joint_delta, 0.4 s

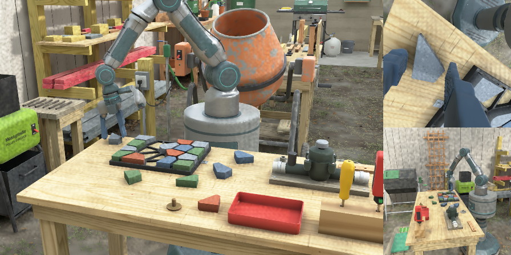R joints 63 32 112 7 47 -72, 256 -395 37, -1 21 -98, -7 98 21, 61. Torso joints 132. Base. Camera 1851 46 625, -94 -9 -33, -10 100 -1

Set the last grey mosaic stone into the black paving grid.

R501504499500496499500 B500500500
